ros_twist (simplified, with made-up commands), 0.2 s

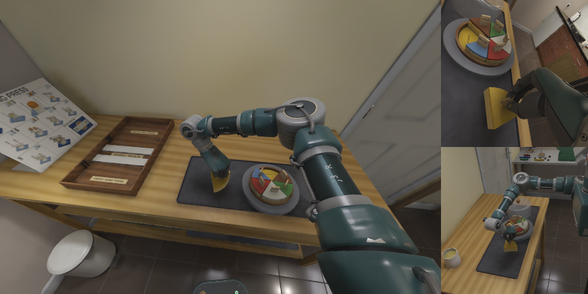R 487 -29 1090, 0 1 -100, -64 -77 0, 1, tips 15 39 125, 24 55 125, 6 54 126, -10 41 57, -22 41 51. Base. Camera 136 -7 1596, 70 -5 -71, -7 -100 0

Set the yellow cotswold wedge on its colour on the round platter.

twist: {linear: {x: 0.031, y: -0.121, z: 0.063}, angular: {x: 0.04, y: 0.00, z: 1.05}}
gripper: {position: 0.000}
thumb: {thumb_x: 0.000, thumb_y: 0.000, thumb_z: 0.000}
index: {index_x: 0.000, index_y: 0.000, index_z: 0.000}
middle: {middle_x: 0.000, middle_y: 0.000, middle_z: 0.000}
ring: {ring_x: 0.002, ring_y: 0.007, ring_z: -0.007}
little: {little_x: 0.000, little_y: 0.000, little_z: 0.000}
cmd_vel: {linear: {x: 0.000, y: 0.000}, angular: {z: 0.00}}
